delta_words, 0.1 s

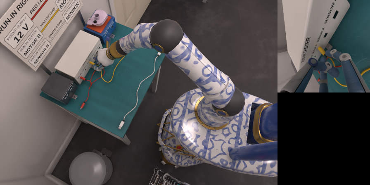R -250 966 488, -67 74 6, 65 62 -44, 21, tips 0 28 103, 12 7 147, -12 6 146. Base. Camera 1021, -2 95 32, 100 2 0

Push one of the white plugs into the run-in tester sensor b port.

R right 1 up 2 open 1t500501499i500500499m500500500 B500500500
